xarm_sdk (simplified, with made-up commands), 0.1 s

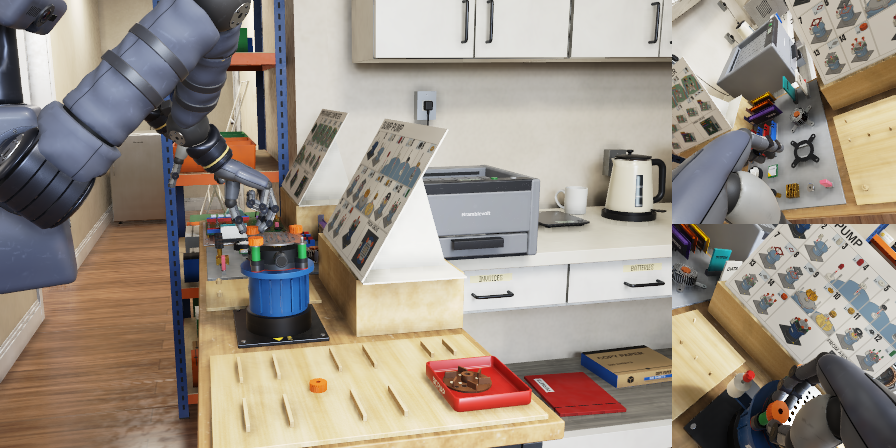R 450 -28 194, 4 0 -100, 99 -12 4, 18, tips 16 30 124, 23 63 125, 6 63 126, -10 43 56, -22 42 51. L 471 305 241, 0 0 -100, -100 0 0, 96, tips 15 12 123, 21 -106 124, 4 -106 125, -13 -107 122, -28 -104 102. Base. Camera -62 -1149 446, 52 83 -20, 85 -53 -1
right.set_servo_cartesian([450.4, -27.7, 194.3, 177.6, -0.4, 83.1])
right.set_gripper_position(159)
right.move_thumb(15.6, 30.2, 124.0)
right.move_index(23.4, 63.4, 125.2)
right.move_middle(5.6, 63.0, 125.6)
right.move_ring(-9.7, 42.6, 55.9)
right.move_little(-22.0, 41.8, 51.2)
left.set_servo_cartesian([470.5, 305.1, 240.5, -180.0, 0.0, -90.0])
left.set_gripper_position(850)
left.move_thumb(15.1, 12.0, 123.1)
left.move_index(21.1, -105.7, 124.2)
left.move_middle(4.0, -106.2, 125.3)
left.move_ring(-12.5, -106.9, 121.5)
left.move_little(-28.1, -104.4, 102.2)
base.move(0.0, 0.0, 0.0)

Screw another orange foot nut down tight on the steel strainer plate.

right.set_servo_cartesian([452.7, -27.0, 194.1, 177.4, 0.1, 55.1])
right.set_gripper_position(26)
right.move_thumb(18.6, 42.4, 120.7)
right.move_index(23.1, 57.0, 123.4)
right.move_middle(5.6, 57.6, 123.2)
right.move_ring(-9.9, 42.0, 56.3)
right.move_little(-21.3, 41.0, 52.1)
left.set_servo_cartesian([471.5, 305.2, 239.8, -180.0, 0.0, -90.0])
base.move(0.0, 0.2, 0.0)
